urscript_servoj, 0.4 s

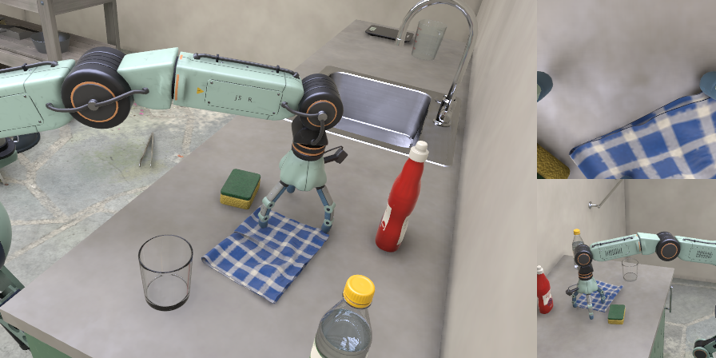R joints -27 57 29 0 85 90, 586 324 930, -5 7 -100, 44 -89 -9, 127, tips 0 -72 146, 62 36 147, -62 36 147. Torso joints 218. Camera 759 -344 1469, -28 78 -56, 91 40 11
servoj([-0.4693, 1.0023, 0.5099, 0.0077, 1.4906, 1.5763])
rq_move(28)
set_thumb([0.000, -0.072, 0.146])
set_index([0.062, 0.036, 0.147])
set_middle([-0.062, 0.036, 0.147])
set_torso([0.218])

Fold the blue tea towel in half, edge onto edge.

servoj([-0.4687, 1.0002, 0.5257, 0.0082, 1.4753, 1.5746])
rq_move(27)
set_middle([-0.062, 0.035, 0.147])
